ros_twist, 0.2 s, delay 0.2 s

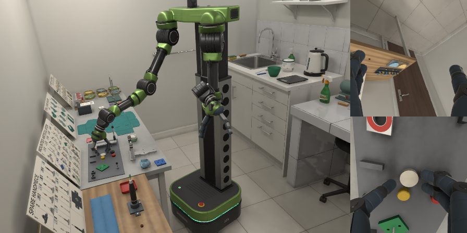R 714 -114 835, -1 0 -100, -100 6 1, 38, tips 0 -28 146, 12 27 147, -12 27 146. L 390 562 1095, 41 46 -79, -38 87 31, 126, tips 0 75 145, 12 -74 147, -12 -74 147. Base. Camera 1191 1432 1705, -51 -76 -40, -81 59 -8

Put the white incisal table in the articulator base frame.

right_twist: {linear: {x: 0.001, y: 0.001, z: -0.011}, angular: {x: 0.00, y: 0.00, z: 0.00}}
right_gripper: {position: 0.038}
right_thumb: {thumb_x: 0.000, thumb_y: 0.000, thumb_z: 0.000}
right_index: {index_x: 0.000, index_y: 0.000, index_z: 0.000}
right_middle: {middle_x: 0.000, middle_y: 0.000, middle_z: 0.000}
left_twist: {linear: {x: 0.000, y: 0.000, z: 0.000}, angular: {x: 0.00, y: 0.00, z: 0.00}}
left_gripper: {position: 0.126}
left_thumb: {thumb_x: 0.000, thumb_y: 0.000, thumb_z: 0.000}
left_index: {index_x: 0.000, index_y: 0.000, index_z: 0.000}
left_middle: {middle_x: 0.000, middle_y: 0.000, middle_z: 0.000}
cmd_vel: {linear: {x: 0.000, y: 0.000}, angular: {z: 0.00}}
